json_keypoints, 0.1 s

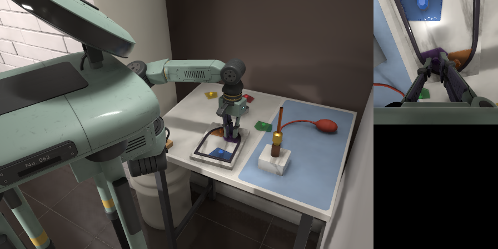R 585 33 46, 0 0 -100, -29 96 0, 16. Base. Camera 11 -615 698, 42 70 -58, 83 -55 -7
{"arm": {"points": [584.9, 33.0, 166.1, 590.0, 15.9, 46.1, 579.7, 49.9, 46.1]}, "base": [0.0, 0.0, 0.000]}

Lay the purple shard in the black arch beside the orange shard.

{"arm": {"points": [585.4, 33.8, 165.1, 592.3, 10.8, 45.1, 578.4, 56.6, 45.1]}}
